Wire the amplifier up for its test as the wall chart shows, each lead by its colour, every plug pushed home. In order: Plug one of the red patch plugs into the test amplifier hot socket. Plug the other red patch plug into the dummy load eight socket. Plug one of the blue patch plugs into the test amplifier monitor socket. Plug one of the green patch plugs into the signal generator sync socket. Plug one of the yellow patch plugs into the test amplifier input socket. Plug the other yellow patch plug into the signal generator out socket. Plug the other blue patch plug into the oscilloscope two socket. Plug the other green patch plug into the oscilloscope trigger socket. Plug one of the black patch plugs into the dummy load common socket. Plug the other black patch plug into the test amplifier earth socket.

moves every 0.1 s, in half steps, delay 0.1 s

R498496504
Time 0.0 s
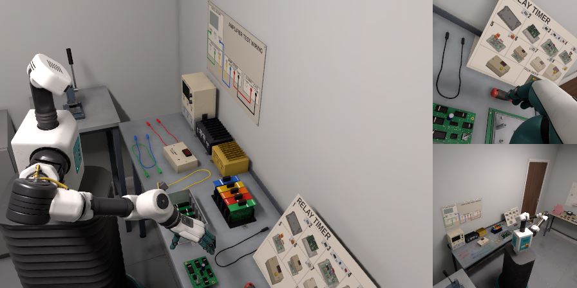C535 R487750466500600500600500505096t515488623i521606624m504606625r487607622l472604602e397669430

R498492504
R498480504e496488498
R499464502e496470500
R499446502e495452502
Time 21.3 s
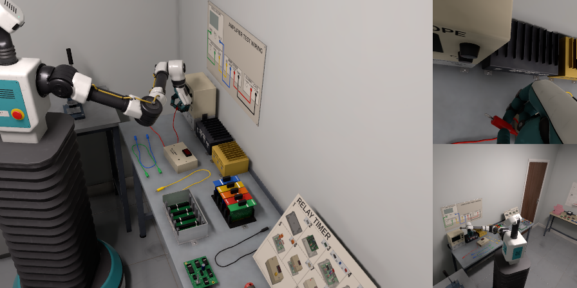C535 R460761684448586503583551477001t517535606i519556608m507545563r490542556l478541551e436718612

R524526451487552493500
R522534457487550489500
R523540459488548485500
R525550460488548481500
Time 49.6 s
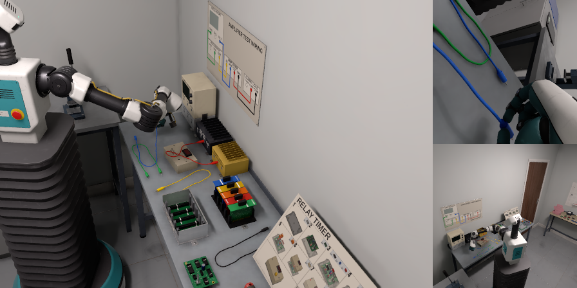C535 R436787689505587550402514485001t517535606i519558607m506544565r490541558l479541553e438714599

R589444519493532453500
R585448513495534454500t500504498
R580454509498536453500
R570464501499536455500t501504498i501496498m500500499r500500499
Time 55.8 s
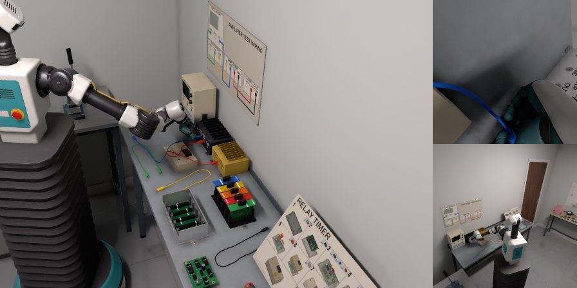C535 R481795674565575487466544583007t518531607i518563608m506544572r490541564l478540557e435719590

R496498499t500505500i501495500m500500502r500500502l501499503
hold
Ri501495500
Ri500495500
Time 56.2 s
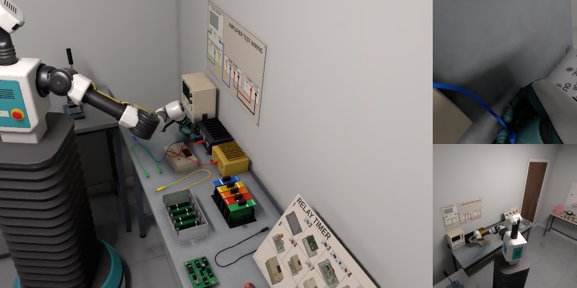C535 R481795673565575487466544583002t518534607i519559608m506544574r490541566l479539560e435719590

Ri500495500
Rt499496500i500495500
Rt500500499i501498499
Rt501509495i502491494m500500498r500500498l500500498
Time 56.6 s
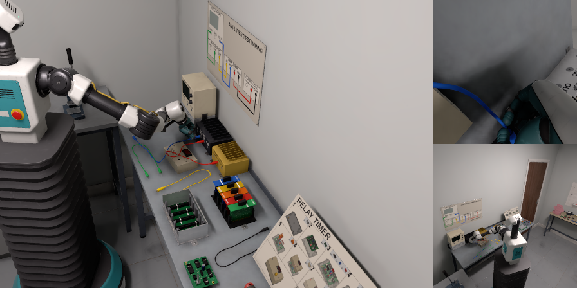C535 R481795673565575487466544583000t517534607i519554608m507544574r490541566l479539560e435719590

Rt500504500i501495499m499500500r500499500l500500499
Rt500503501
Rt500503499i500497499m500499500
Rt500505497i500496497m500500498r500501499l500500499
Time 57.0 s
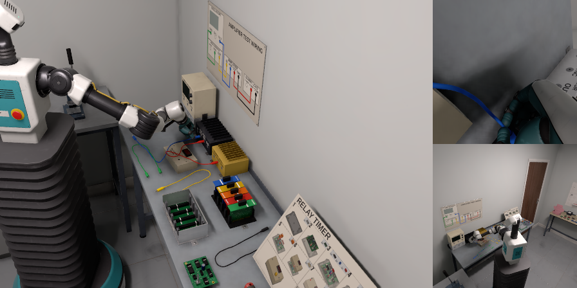C535 R481795673565575487466544583000t518537607i520551608m506543574r490540566l479539559e435719590

Rm500500497r500501498l500500498
Rr500500497
R500496500t500505498m500500498r500500498
R502496501l500501499
Rr500501499
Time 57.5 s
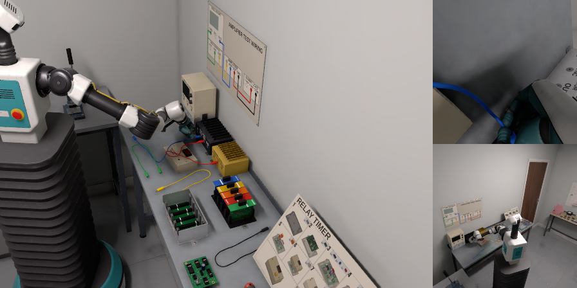C535 R481795673565575487466544583000t518537606i519551608m506544571r490540563l479539557e435719590

R503496503m500500499
R507496505
R511496506
R517496506i501495498
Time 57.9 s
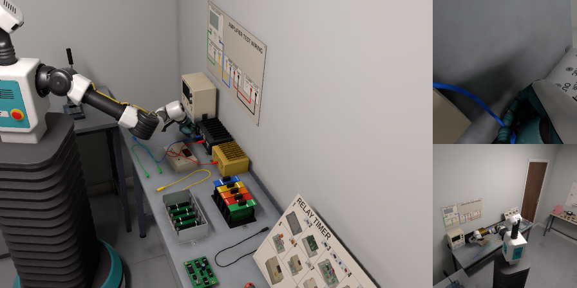C535 R481795674565575487466544583000t518537606i519551607m506544570r490541562l478540556e435720590

R521494507t500506498
R525494509i501494498
R525496509t500507497i501494497
R525494507i501493497
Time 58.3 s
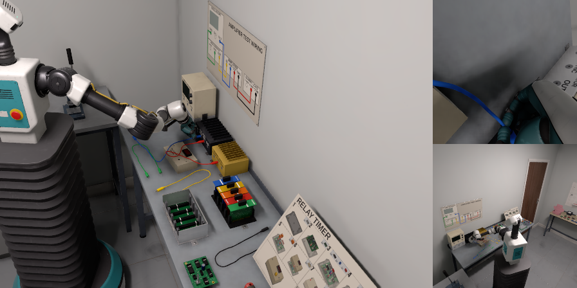C535 R483795674564575487466544583000t518537605i519551607m506544570r490541562l478540556e435721592

R525494507
Rt500509497i501492497
hold
Rt500510497i501491497m500500499r499500499l501500499
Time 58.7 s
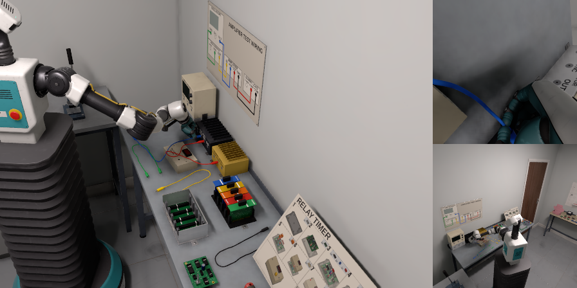C535 R483795674564575487466544583000t519537604i520551606m506544570r490541562l478540556e434722593

hold
Rt500510496i500490496
hold
Rt500512495i502489495m500500499r500500499l500500499
R515492505t500510496i502491496
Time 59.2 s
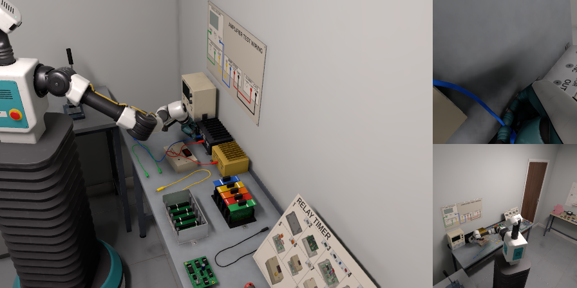C535 R483795674564575487466544583000t519538604i519551606m506543569r490541561l479540555e434722593

R504492501t499504499i500499499m500500502r500500502l500500502
R496494499t499496502i499508502m500499504r500501503l500499504
R494494498t499493503i498511502r500500504
R493490502t499491503i498512502m500500503r500500502l501499503
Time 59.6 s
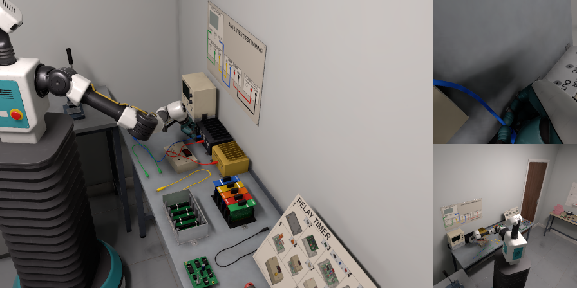C535 R483795674565575487466544583000t518538605i519553606m506543570r490541563l478540557e435721591

R490484505t499494501m500500502r500500502
R483472507501502498500t499495500i499505500m500501502r500500501
R474460508t500498499i500502500r500499501
R458452504499510496500
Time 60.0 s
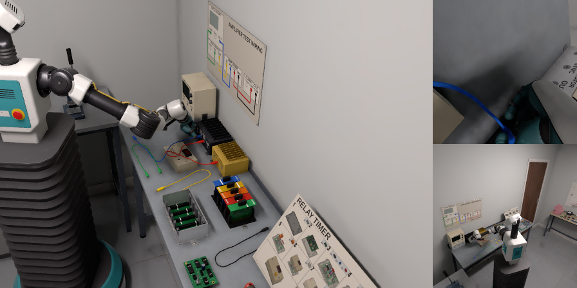C535 R482793675565575487467544583010t517529607i517565608m506543573r490541565l479539560e436718591

R441448498498520489500
R426450487498530482500
R418448473500540477500
R413448457503546473500
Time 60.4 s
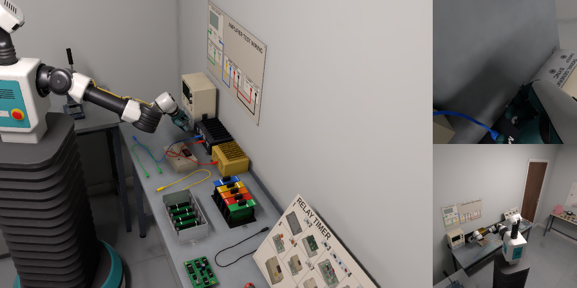C535 R472784674568570479479547586012t517528606i518566608m506543574r490540566l479539560e439712590

R414448444507550473500
R418454431511550474500
R427462423514550477500
R438474419516548480500
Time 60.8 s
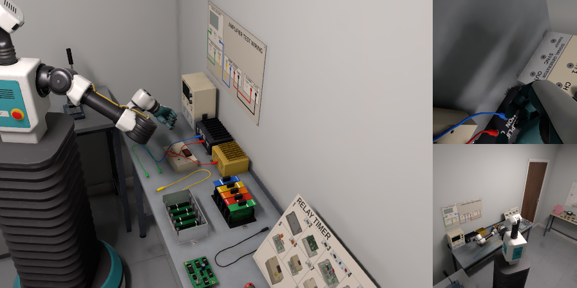C535 R458775666570561462510544589012t517528606i518566608m506544574r490540566l479539560e432724584

R445484415517546483500
R453498411518548485500
R459508407520550486500
R467520408521550488500
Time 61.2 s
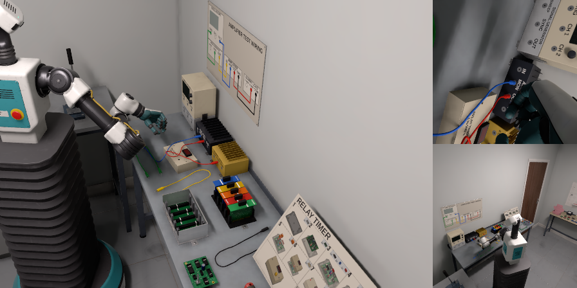C535 R445771647562558447546528584012t517528606i518566608m506544574r490540566l479539560e420734575

R476528411523548489500
R490536420525548490500
R501542430524546492500
R514544443522544491500
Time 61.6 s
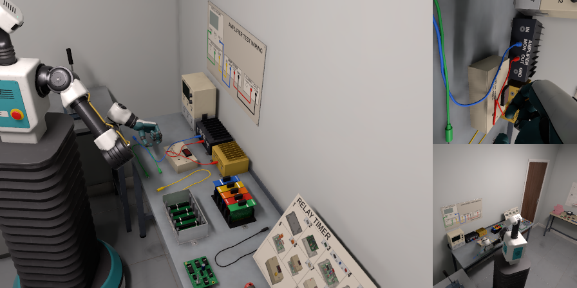C535 R440776629547563439572511568012t517528606i518566608m506544574r490540566l479539560e413736564

R523544453520542490500
R524538462518538491500
R520528473515530493500
R514516486508518494500
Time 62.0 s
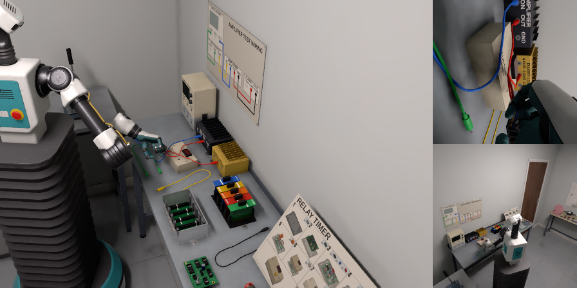C535 R444785619534570437589498546012t517528606i518566608m506544574r490540566l479539560e414732561

R506506494
hold
R497498503500500500500
hold
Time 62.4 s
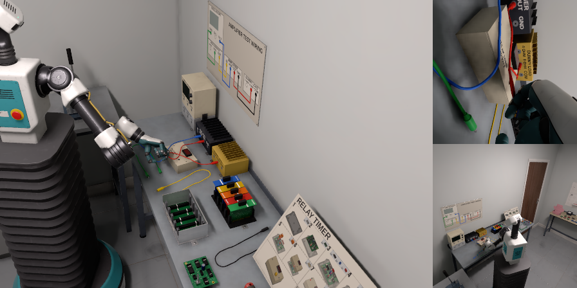C535 R446788616530571437592495538012t517528606i518566608m506544574r490540566l479539560e415731561

R497500503i500499500
R496512505t500503499i500497499m500500499r500500499l500500499
R495528507t500501500i500499500m500500501r500500501l500501500
R493546508t500503499i500498499m500500499r500500499l500500499
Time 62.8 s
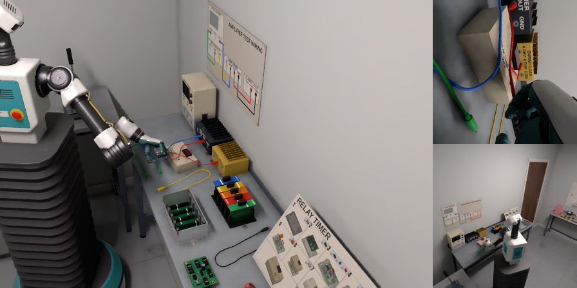C535 R445788617530572437592494538011t517528606i518565608m506544574r490540566l479539560e414732561

R493556508t500500501i500500501m500500501r500500501l500500501
R494554504502500501500t500502499i500497499m500500499r500500499l500500499
R498544499t501504499i501495498m500500497r500500497l500501498
R501526498t500500501i500499500m500500501r500501500l501500500
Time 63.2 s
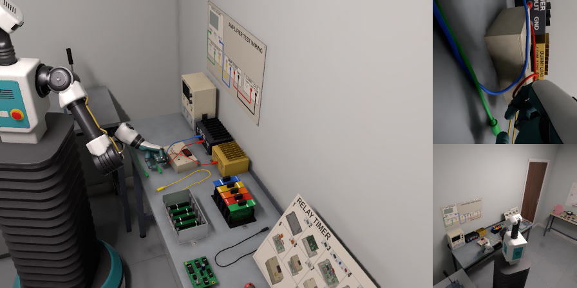C535 R444798618530572437592495538008t517530606i518564608m506543574r490540566l478539559e403742562

R500514500500500500500t500503501i500496501r500500501
R499506502r500500502
R498506499t501503501i500496501l500500501
Rt501503501i500495500
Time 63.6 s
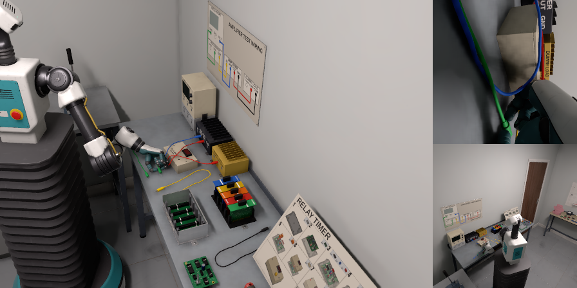C535 R445802618530572438592494538003t516534606i518561608m506543574r490540566l479539559e401743562

hold
Rt501501501i501495500
Rt502499499i501498499m500500499
Rt502502498i501495497m500500497r500500498l500500498
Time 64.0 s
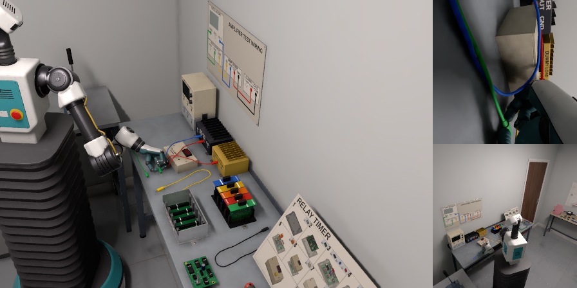C535 R445801618531572438592494538001t516536606i518560608m506543574r490540566l479539560e402743562

Rt502505497i501492496r500500497
Rm500500497l501500497
Ri501493498m500500497r500500497l501501497
R496500499m500500497r500500497
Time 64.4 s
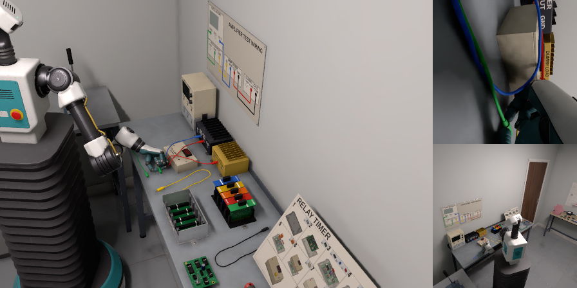C535 R445802617531572438592494538001t516536605i518560607m507543571r490540563l479539557e402743562

R496494499m500500497r500500497l500500498
R498480499m500500497r500500497l500500498
R496462505
R488442521496494501500m500500497r500501497l500501498
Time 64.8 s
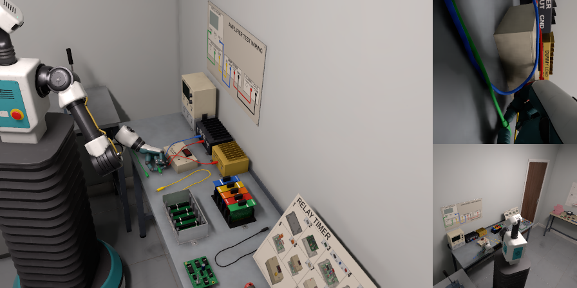C535 R445800617530572438592495538001t517535606i518559607m507543567r490540560l479540554e402742562

R477434541491488501500t501503499i501496499m500500497l500501498
R467434563487482500500t500502499i500497499m500501498
R459438579483478500500m500501500r499502500
R457438591481474500500t500503499l500500501
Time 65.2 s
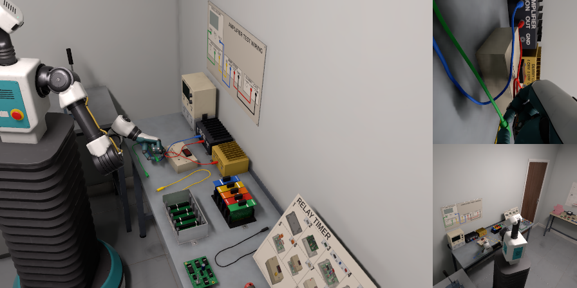C535 R441788625535569437589497546001t517535606i518558608m507544564r490541557l478541552e403743564

R462434597481472500500m500500501r500501501
R472432596481472500500i501496499m500500501
R479430595481472500500i501497499
R487428591483472500500
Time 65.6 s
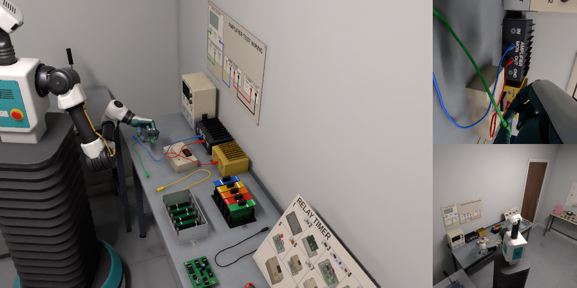C535 R435776643546561436579504561001t517535606i518558608m507544565r490542558l478541553e391756580

R493428587483472500500
R499428587485470501500i500497498
R502426590485466501500
R505430593487464502500
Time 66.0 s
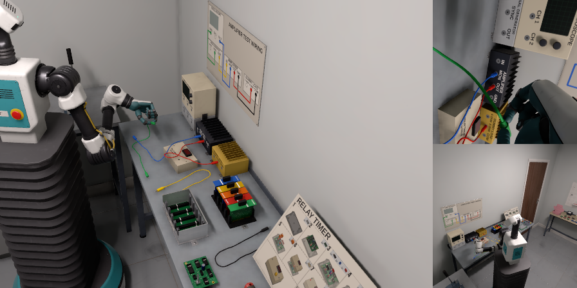C535 R435762661558555440566512574001t517535606i519558608m507544565r490542558l478541553e387760598

R509442594489462502500t501504498i501496498
R513458600490456503500t501505498m500500499r500500499l501500499
R517474603492452506500i501495497m500500498
R520496598495452507500t501506497i501494497r500501498l500501498
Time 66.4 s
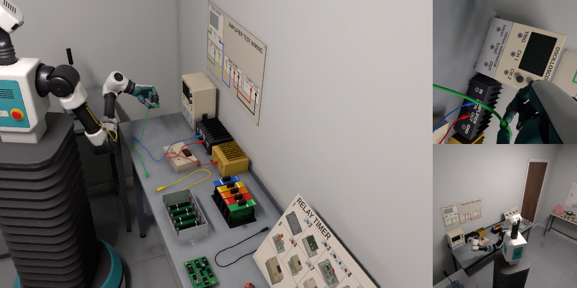C535 R438752680572552453544519588001t518535606i519558608m507544565r490542558l478541553e387759613

R522518593497454508500t501507497
R526546583500456511500i501493496m500501499
R529566580504456514500
R533582569505456517500
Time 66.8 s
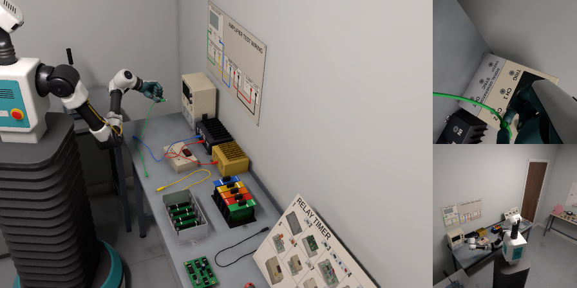C535 R443757699579555474515523596001t518535606i518558608m507545563r490543556l478542551e392756619

R536590561507456517500
R535592551509460518500
R535594544510462519500
R538596537512462519500
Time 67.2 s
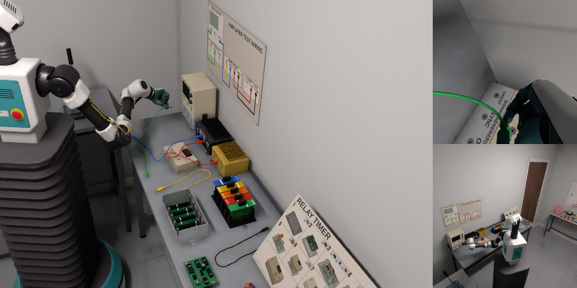C535 R449772710578563495489520597002t518535606i518558608m507545563r490543556l478542551e401753615

R540594531512466519500
R543578524512474515500
R540558518507484509500
R532536511505492504500
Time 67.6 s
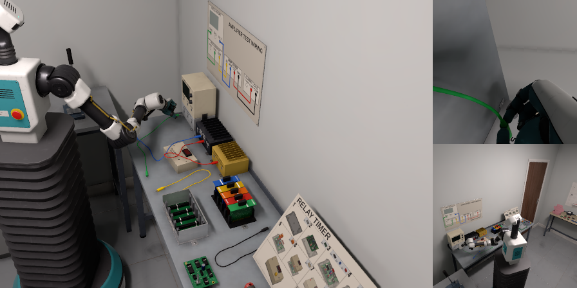C535 R456790718569571516467511594002t518535606i518558608m507545563r490543556l478542551e407750614

R521520507
R510506501t500506497i501494497r499500499
Rt500504498i501496498
Rt500503498i501497498m500499501r500500501l501500501
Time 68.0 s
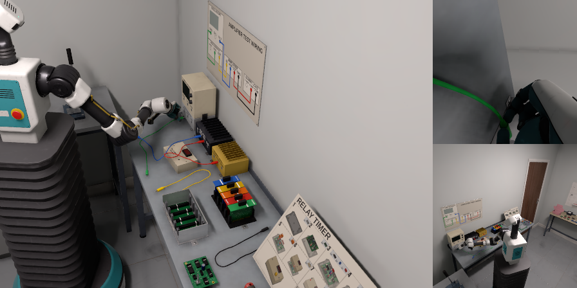C535 R462795720567572520463508593002t518535606i518558608m507545563r490543556l478542551e408749616

Rm500499502l501499502
R498498499i500497499r500499502
Rm500500502
hold
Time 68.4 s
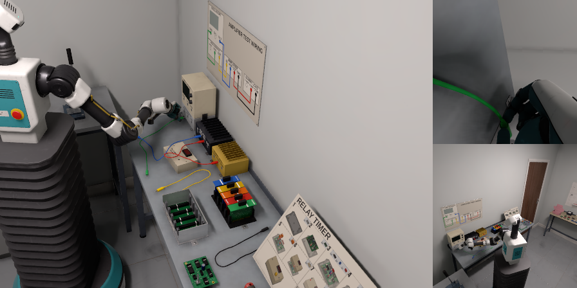C535 R462795720567572520463508593001t517535606i518558608m507544565r490542558l479541553e408748616

hold
R501494498499500502500
R506492500499500504500
R510490501498500506500
R512490502498500506500
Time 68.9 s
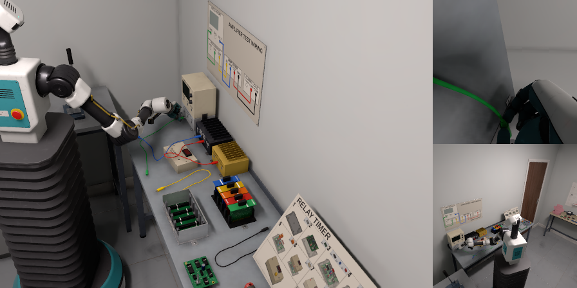C535 R462795720566572520463508593001t517535606i518558608m507544566r490542558l479541553e409748617

R512492502
R509494503499500502500
R508496503
R506494502
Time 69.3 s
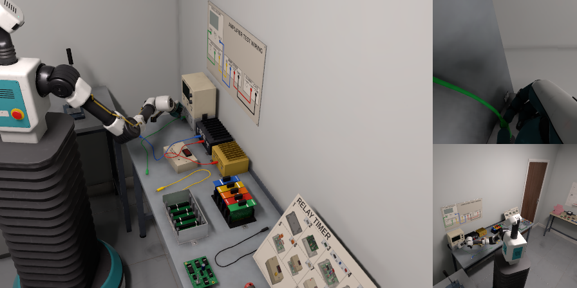C535 R464794721564574519463508592001t517535606i518558608m507544566r490542558l479541553e410746619

hold
Ri501496498
Rt500504499
Rt500505498i501495497m500500499r500501499l500500499
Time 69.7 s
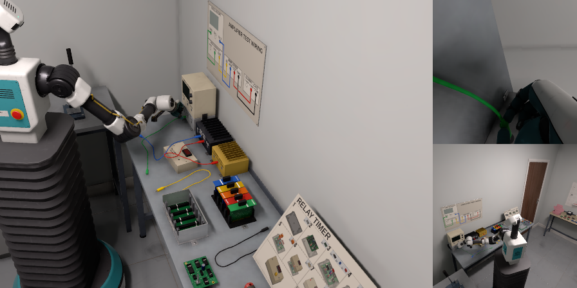C535 R465794721564575519463508592001t518535606i518558608m507544566r490542558l479541553e411746619

Rt500506498m500500498l500501499
R500498500t501510495i502491495
R502498501t502515492i503486492
R504498501i503486491r500500499
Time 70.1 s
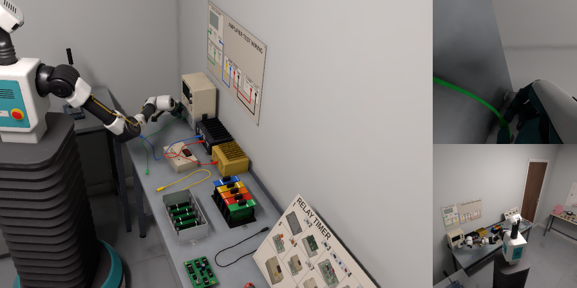C535 R465794721564575519463508592001t518535606i518558608m507544564r490543557l478541552e411746619

Rt501516491
R506496500m500501499l500500499
R508496501
R509496503
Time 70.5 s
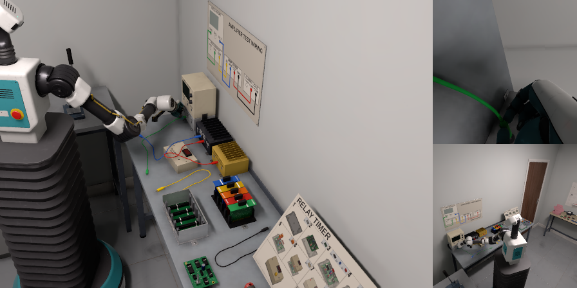C535 R466794721564575519463508592001t518535606i518558608m507545564r490543557l478542551e411746620

R508496503
R508496503
R509496503
R509496503
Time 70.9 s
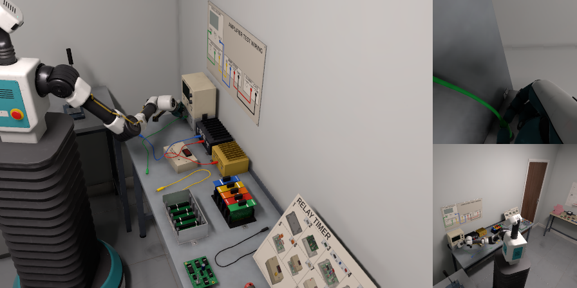C535 R467794722564575519463508592002t518535606i518558607m507545563r490543556l478542551e411745621

hold
hold
R504498501t500508496i501492496
R500498500t499500500i500499500
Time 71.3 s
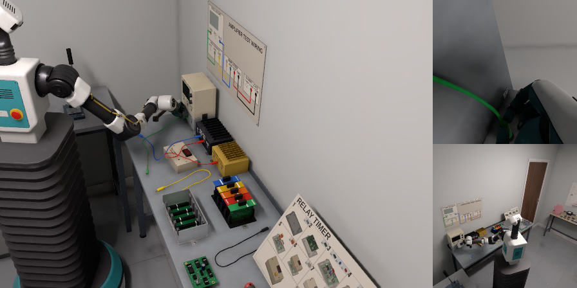C535 R467794722563575519463508592002t518535606i518558607m507545563r490543556l478542551e411745621

R496500499t500498500i500502500
R491500497t500497500i500504500
R483500494t500497500
R477498492
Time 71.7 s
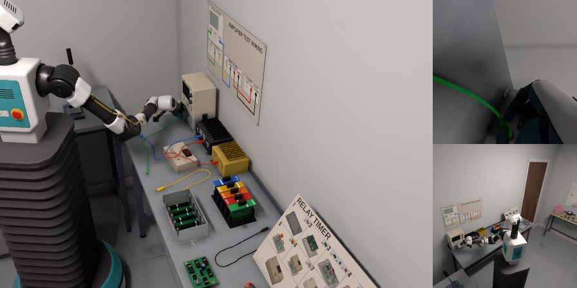C535 R467794722564575519463508592004t518533606i518560607m507545563r490543556l478542551e411745621

R477496492m500499503r500499502l500499502
R481496493t499505501i500496501m500498511r500498510l501497509
hold
R498496499t499504500i500495500
